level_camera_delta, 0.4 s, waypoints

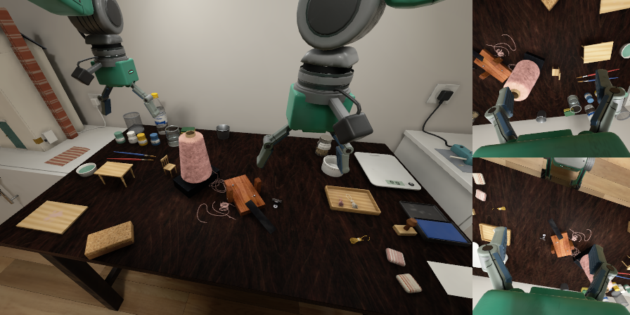R 112 208 253, 0 100 0, -99 0 11, 116. L -280 208 472, 0 100 0, -99 0 11, 116. Base. Camera 514, 0 60 80, 100 0 0

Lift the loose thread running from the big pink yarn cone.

R506501500500500501500 L506498500500500501500 B500510513
